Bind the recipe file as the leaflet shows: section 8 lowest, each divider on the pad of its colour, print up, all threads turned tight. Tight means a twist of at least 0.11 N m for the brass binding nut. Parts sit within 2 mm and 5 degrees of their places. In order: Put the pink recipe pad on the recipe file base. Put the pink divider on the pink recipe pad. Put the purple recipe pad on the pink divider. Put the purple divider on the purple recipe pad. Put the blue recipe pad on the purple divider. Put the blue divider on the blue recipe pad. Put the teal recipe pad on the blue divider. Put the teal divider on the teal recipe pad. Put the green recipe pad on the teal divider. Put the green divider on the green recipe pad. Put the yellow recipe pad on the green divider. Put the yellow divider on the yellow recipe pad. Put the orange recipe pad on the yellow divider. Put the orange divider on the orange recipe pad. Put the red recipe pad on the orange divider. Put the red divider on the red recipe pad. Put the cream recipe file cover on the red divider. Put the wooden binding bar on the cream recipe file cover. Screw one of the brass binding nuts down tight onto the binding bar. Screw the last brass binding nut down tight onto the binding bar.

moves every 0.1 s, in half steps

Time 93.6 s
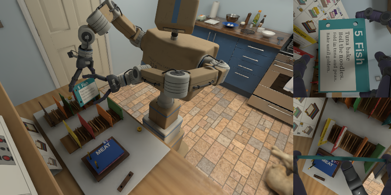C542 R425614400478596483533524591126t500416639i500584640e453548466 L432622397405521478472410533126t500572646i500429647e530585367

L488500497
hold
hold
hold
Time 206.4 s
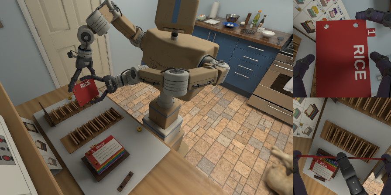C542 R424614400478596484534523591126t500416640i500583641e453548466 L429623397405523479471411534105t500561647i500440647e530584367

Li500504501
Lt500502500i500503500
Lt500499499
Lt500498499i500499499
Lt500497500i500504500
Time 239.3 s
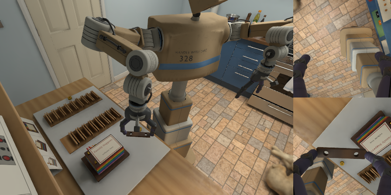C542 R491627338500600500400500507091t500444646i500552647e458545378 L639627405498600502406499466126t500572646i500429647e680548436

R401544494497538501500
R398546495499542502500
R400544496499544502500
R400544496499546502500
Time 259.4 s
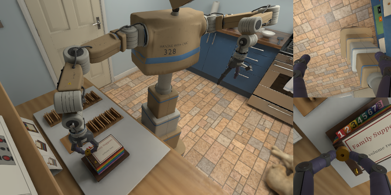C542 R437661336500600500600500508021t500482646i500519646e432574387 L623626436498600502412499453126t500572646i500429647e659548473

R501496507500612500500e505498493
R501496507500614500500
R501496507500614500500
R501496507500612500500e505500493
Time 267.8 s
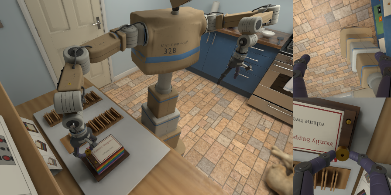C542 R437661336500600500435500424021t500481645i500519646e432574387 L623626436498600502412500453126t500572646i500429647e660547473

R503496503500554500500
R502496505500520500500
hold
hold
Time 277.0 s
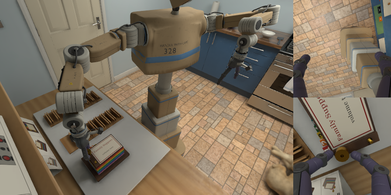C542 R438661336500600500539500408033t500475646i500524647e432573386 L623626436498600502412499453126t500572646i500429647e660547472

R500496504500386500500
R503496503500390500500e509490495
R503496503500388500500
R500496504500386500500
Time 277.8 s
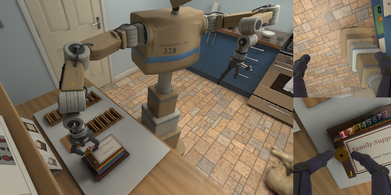C542 R437661336500600500588500548033t500475646i500525647e433570386 L623626436498600502412499453126t500572646i500429647e660547472

R502496505500388500500
R502496505500388500500
R500496504500386500500
R501496503498388499500
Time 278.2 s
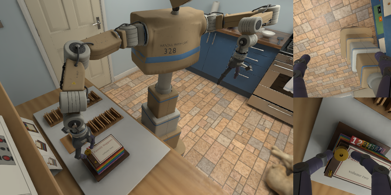C542 R438661337500600501525499597033t500475646i500525647e433569386 L623626436498600502412499453126t500572646i500429647e660547472

R501496503498386499500e503504499
R500496504500390500500
R500496504500386500500
R501496503500386500500
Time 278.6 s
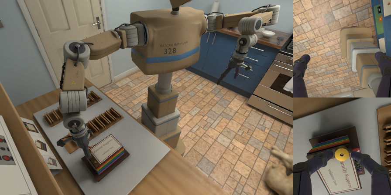C542 R438661336500600500445500583033t500475646i500525647e433569386 L623626436498600502412499453126t500572646i500429647e660547472

R500496504500388500500e506506496
R500496504500388500500
R500496504500404500500
R503496503500420500500
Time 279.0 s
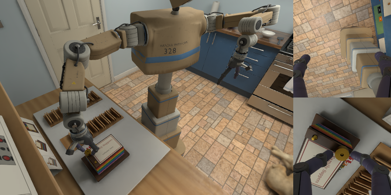C542 R437661336500600500402500520033t500475646i500525647e433569386 L623626436498600502412499453126t500572646i500429647e660547472

R501496503500456500500
R501496503498484499500
hold
R500496504500500500500
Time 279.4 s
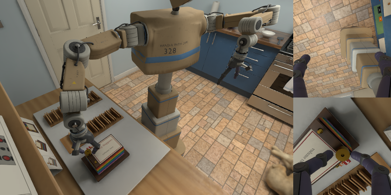C542 R438661336500600500400500500033t500475646i500525647e433568386 L623626436498600502412499453126t500572646i500429647e660547472

hold
hold
hold
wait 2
R498496504
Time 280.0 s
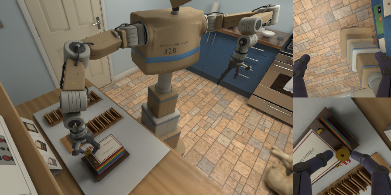C542 R438661336500600500400500500033t500475646i500525647e433568386 L623626436498600502412499453126t500572646i500429647e660547472

hold
R500496504
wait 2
R500496504500504500500t500511500i500494500
R500496504500508500500
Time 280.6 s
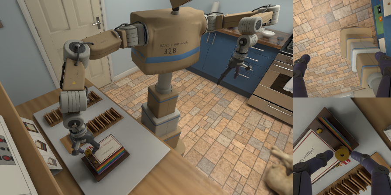C542 R437661336500600500400500501030t500477646i500524647e433568386 L623626436498600502412499453126t500572646i500429647e660547472

R500496504500514500500t500505500i500494500
R500496504500522500500i500499499
R500498504500536500500t500505498i500493497
R500498504499552502500t500510496i500487495
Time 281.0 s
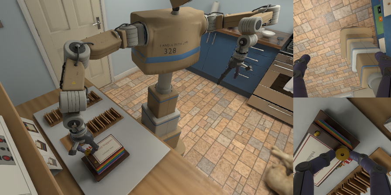C542 R437661337500600500402500518023t500481646i500520647e433569386 L623626436498600502412499453126t500572646i500429647e659547472

R500496504499576502500t500513495i500483494
R500496504500600500500
R500496504500610500500
R500496504499612502500i500485495
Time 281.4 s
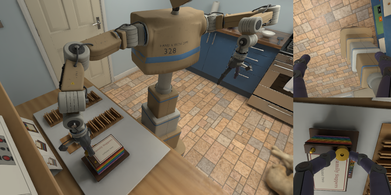C542 R438661336500600500434500575021t500481646i500519646e433570386 L623626436498600502412499453126t500572646i500429647e659547472

R500496504499612502500
R500496506500612500500
R498496506500614500500
R500496506500614500500
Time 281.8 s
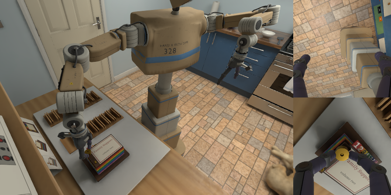C542 R437661336500600500511500599021t500481646i500519646e432572386 L623626436498600502412499453126t500572646i500429647e660547472

R500496506500614500500e505502498
R500496506500614500500
R500496506500612500500
R501496507500614500500
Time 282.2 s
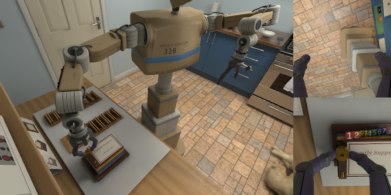C542 R437661336500600500581500559021t500481646i500519646e432573387 L623626436498600502412499453126t500572646i500429647e660547473

R501496507502612501500
R501496507502614501500
R503496508500610500500
R503496508500612500500e505498498
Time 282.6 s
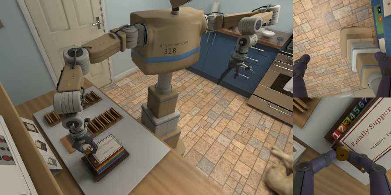C542 R437661336500600500598500481021t500481646i500519646e432575387 L623626436498600502412499453126t500572646i500429647e660547473

R504496506500614500500
R504496506500612500500
R505496504500614500500e509500493
R505496504500612500500
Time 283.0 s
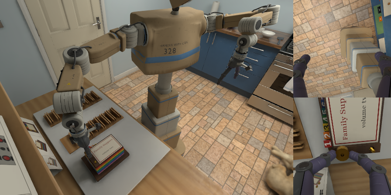C542 R437662337500600500551500414021t500482646i500519646e432574387 L623626436498600502412499453126t500572646i500429647e660547473

R505496504498612499500
R505496504498612499500e503500497
R505496504500614500500
R506496502500610500500
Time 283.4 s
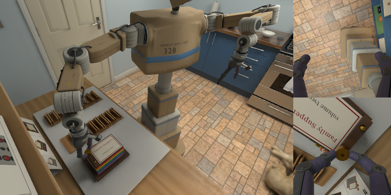C542 R437662337500600500471500404021t500482646i500519646e432575387 L623626436498600502412499453126t500572646i500429647e660547472

R504496502498598499500
R504496502498580499500
R504496502500548500500
hold
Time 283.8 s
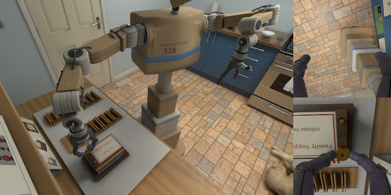C542 R437662337500600500423500436021t500482646i500519646e432576387 L623626436498600502412499453126t500572646i500429647e660547472

hold
hold
R504496502498496499500t500509497i500488496
R504496502498492499500t500503499i500496499
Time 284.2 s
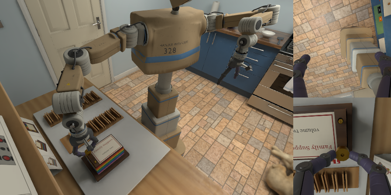C542 R437662337500600500423500436021t500482646i500519647e432576387 L623626436498600502412499453126t500572646i500429647e660547472

R504496502498484499500t500499500i500501500
R504496502500474500500t500497500i500503500
R501496503500462500500t500495500i500505500
R500496504500448500500t500494500i500505500
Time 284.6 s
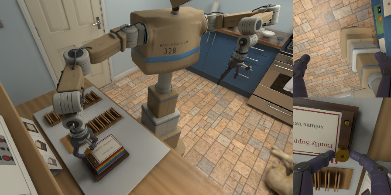C542 R437662337500600500439500420030t500477646i500523647e432576387 L623627436498600502412499453126t500572646i500429647e660547472

R500496504500424500500t500496500i500503500
R500496504500402500500i500501500e505490498
R501496503500388500500
R500496504500388500500
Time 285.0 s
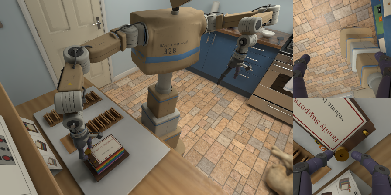C542 R437662337500600500507500400034t500474646i500525647e432574387 L623626436498600502412499453126t500572646i500429647e660547472

R500496504500388500500
R500496504500386500500
R501496503500386500500
R503496503500388500500
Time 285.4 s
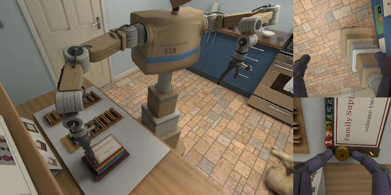C542 R437662337500600500579500438034t500474646i500525647e432573387 L623626436498600502412499453126t500572646i500429647e660547472

R503496503500386500500e507488494
R500496504500390500500
R501494503500386500500
R500496504500386500500
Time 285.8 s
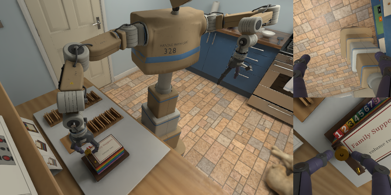C542 R437661337500600500599500517034t500474646i500525647e432571386 L623626436498600502412499453126t500572646i500429647e660547472

R500498504500388500500
R501496503500390500500
R503496503500388500500
R500496504500388500500
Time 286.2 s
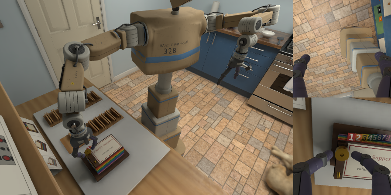C542 R437662337500600500555499584034t500474646i500525647e433570386 L623626436498600502412499453126t500572646i500429647e660547472

R500496504500386500500
R501496503500388500500
R503496503498388499500
R502496505498388499500
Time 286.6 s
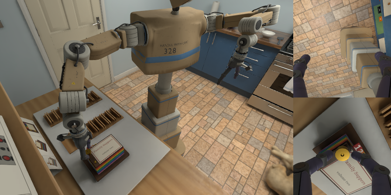C542 R437662337501600500476500597034t500474646i500525647e433569386 L623626436498600502412499453126t500572646i500429647e660547472

R500496504500386500500
R500496504499386502500e504504495
R501496503500386500500
R500496504500394500500
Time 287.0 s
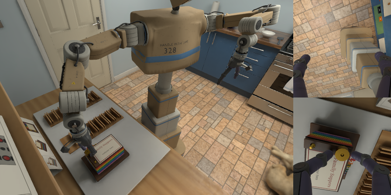C542 R437662337500600501412500547034t500474646i500525647e433569386 L623626436498600502412499453126t500572646i500429647e660547472

R501496503500432500500
R500496504500470500500
hold
hold
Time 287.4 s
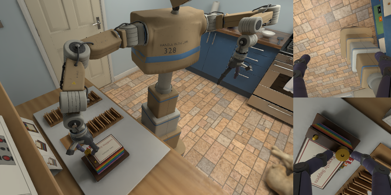C542 R437662337500600500403500526034t500474646i500525647e433568386 L623626436498600502412499453126t500572646i500429647e660547472

hold
R500496504500504500500t500511500i500489500
R500496504500508500500t500505499i500492498
R500496504498516499500t500504500i500496500
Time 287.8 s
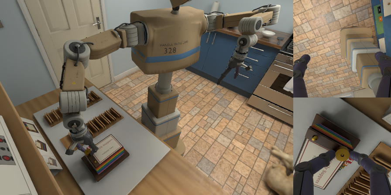C542 R437662337500600500405500530025t500479646i500521647e433568386 L623626436498600502412499453126t500572646i500429647e660547472

R500496504498524499500t500505498i500492497
R502496505500536500500t500513496i500483494
R501496503500550500500t500519492i500473488
R501496503499576502500t500517493i500477490
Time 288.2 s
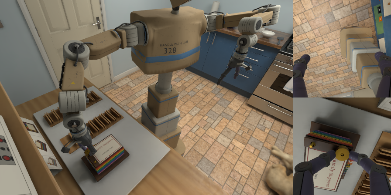C542 R437662337500600500419500559021t500481646i500519646e433569386 L623626436498600502412499453126t500572646i500429647e660547472

R501496503499600502500t500511496i500486495
R498496504500610500500t500512496i500484494
R498496504500612500500t500514495i500481493
R500496504500612500500t500516494i500478491
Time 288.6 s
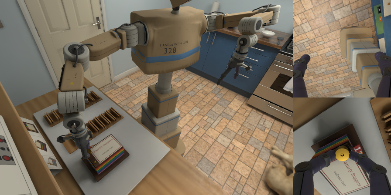C542 R437662337500600500485500599022t500481646i500519646e432571386 L623626436498600502412499453126t500572646i500429647e660547472

R500496504500614500500t500518493i500476490
R500496506499614502500t500519492i500475489
R500496506499614502500
R500496506500612500500
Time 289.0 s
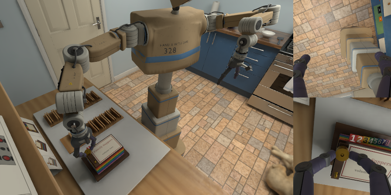C542 R437662336500600500564500577021t500481646i500519646e432573387 L623626436498600502412499453126t500572646i500429647e660547472

R501496507500614500500
R501496507500610500500
R502496505500608500500
R502494505500584500500
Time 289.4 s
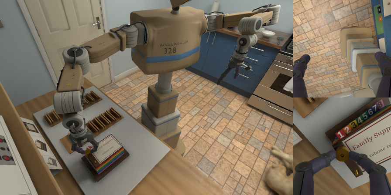C542 R437662337500600500600500508021t500481646i500519646e432574387 L623626436498600502412499453126t500572646i500429647e660547472

R502496505500558500500
R502496505500544500500
R502494505500542500500
R502496505500542500500
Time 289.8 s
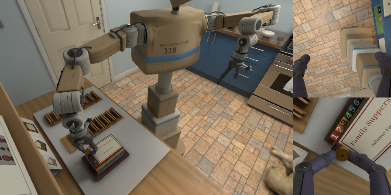C542 R437662337500600500597500474021t500481646i500519646e432575387 L623626436498600502412499453126t500572646i500429647e660547472

R502496505500544500500e506494496
R502494505500542500500
R502494505500544500500
R503496503500544500500
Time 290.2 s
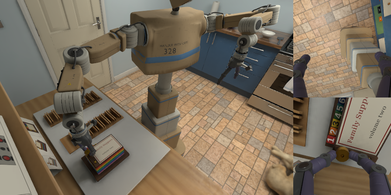C542 R437662337500600500584500445020t500482646i500519646e432575387 L623626436498600502412499453126t500572646i500429647e660547473

R500496504500498500500
hold
hold
hold
hold
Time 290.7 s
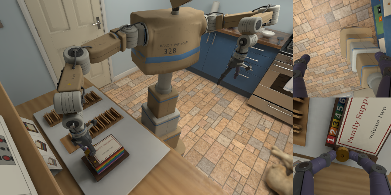C542 R437662337500600500586500449020t500482646i500519646e432575387 L623626436498600502412499453126t500572646i500429647e660547473

R501496503500512500500
R501496503500526500500
R500496504500532500500
R500496504499530502500e504494500
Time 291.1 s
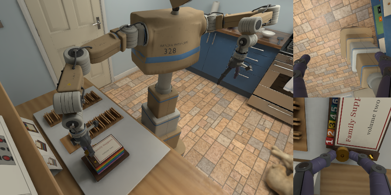C542 R437662337500600501576500435020t500482645i500519646e432575387 L623626436498600502412499453126t500572646i500429647e659547472

R500496504499520502500
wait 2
Rt500513495i500481493
Rt500504498i500493498
R500494504500502500500t500499500i500501500
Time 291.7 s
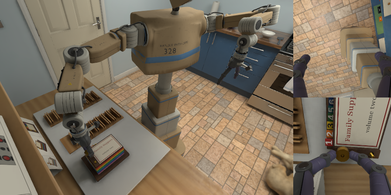C542 R437662337500600500572501431021t500481645i500520646e432574387 L623626436498600502412499453126t500572646i500429647e659547472

Rt500497500i500503500
R501496503t500495500i500504500
Rt500491500i500508500
R503496503i500506500
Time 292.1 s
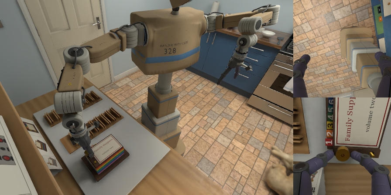C542 R437662337500600501572501430035t500474646i500526647e432574387 L623626436498600502412499453126t500572646i500429647e659547472

hold
Ri500501500
hold
R500494504
R500482504
R501470503
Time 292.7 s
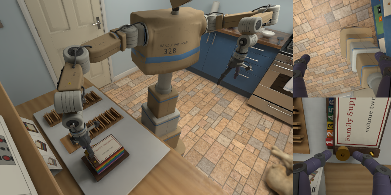C542 R437660337500600500572501430040t500471646i500528647e432574387 L623626436498600502412499453126t500572646i500429647e660547472

R503466503e503482497
R502470505e502480496
R502480505
hold
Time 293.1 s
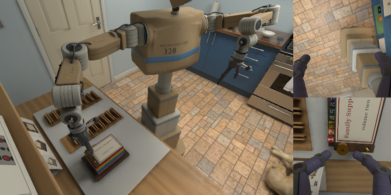C542 R437655337500600500572500430040t500471646i500528647e431570387 L623626436498600502412499453126t500572646i500429647e660547472

hold
hold
R488496523500488500500t500499500i500501500
R475496546500472500500
